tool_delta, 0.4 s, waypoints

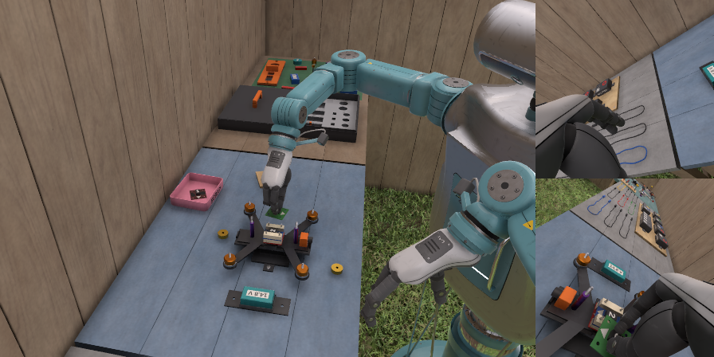R 28 640 839, 3 100 -2, -44 0 -90, 1, tips 15 35 124, 16 58 126, 7 45 65. L 207 517 444, 0 100 0, 97 0 25, 96, tips 15 12 123, 21 -106 124, 4 -106 125. Base. Camera 744, 0 55 83, 100 -1 0

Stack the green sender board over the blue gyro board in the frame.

R512538499500501475499t501507498i501494498m500500500
